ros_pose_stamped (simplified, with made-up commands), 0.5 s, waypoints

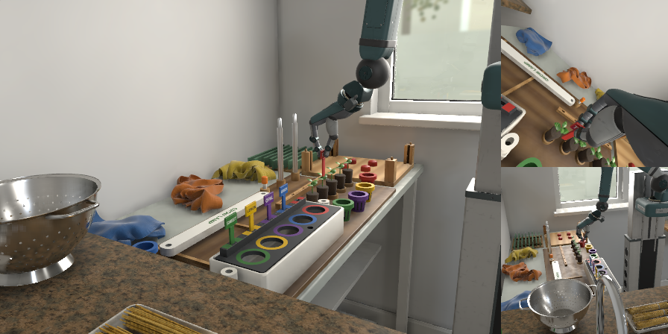R 6 -465 183, -4 -5 -100, -11 -99 6, 0, tips 15 39 124, 22 52 126, 4 55 125. Base. Camera 961 -26 427, -79 -56 -26, -57 82 -4
pose: {position: {x: 0.0056, y: -0.4655, z: 0.1831}, orientation: {x: 0.998, y: -0.055, z: -0.017, w: 0.027}}
gripper: {position: 0.0000}
thumb: {thumb_x: 0.0147, thumb_y: 0.0389, thumb_z: 0.1240}
index: {index_x: 0.0219, index_y: 0.0518, index_z: 0.1256}
middle: {middle_x: 0.0041, middle_y: 0.0549, middle_z: 0.1250}
base: {forward: 0.0000, left: 0.0000, turn_left: 0.000}

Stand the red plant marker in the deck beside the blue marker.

pose: {position: {x: 0.0051, y: -0.4655, z: 0.1832}, orientation: {x: 0.998, y: -0.055, z: -0.017, w: 0.027}}
thumb: {thumb_x: 0.0167, thumb_y: 0.0525, thumb_z: 0.1190}
index: {index_x: 0.0206, index_y: 0.0432, index_z: 0.1224}
middle: {middle_x: 0.0043, middle_y: 0.0515, middle_z: 0.1237}
base: {forward: 0.1153, left: -0.0001, turn_left: -0.002}
